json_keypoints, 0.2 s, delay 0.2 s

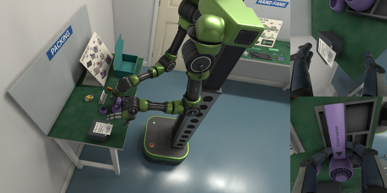R 485 76 43, -1 0 -100, -100 3 1, 29, tips 0 -23 145, 12 23 146, -12 23 146. L 448 274 94, 70 10 -71, -69 -17 -70, 126, tips 0 75 145, 12 -74 147, -12 -74 147. Base. Camera 266 826 1083, 2 -63 -78, -99 -12 8
{"right": {"points": [486.3, 75.5, 162.8, 509.1, 75.2, 42.6, 460.6, 76.5, 43.1], "thumb": [0.0, -22.5, 144.7], "index": [11.5, 23.0, 146.3], "middle": [-11.5, 23.1, 146.4]}, "left": {"points": [364.5, 262.2, 178.5, 398.1, 261.3, 42.1, 498.8, 286.4, 145.0], "thumb": [0.0, 75.2, 145.4], "index": [11.5, -74.0, 146.6], "middle": [-11.5, -74.0, 146.6]}, "base": [0.0, 0.0, 0.000]}

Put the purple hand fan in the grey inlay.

{"right": {"points": [486.3, 73.8, 157.1, 501.7, 74.0, 36.9, 467.8, 74.9, 37.4], "thumb": [0.0, -7.6, 139.4], "index": [11.5, 10.2, 141.9], "middle": [-11.5, 10.3, 141.9]}, "left": {"points": [364.6, 262.4, 178.4, 398.2, 261.6, 42.0, 498.8, 286.6, 144.9], "index": [11.5, -74.1, 146.5], "middle": [-11.5, -74.1, 146.5]}, "base": [-0.1, -0.2, 0.000]}
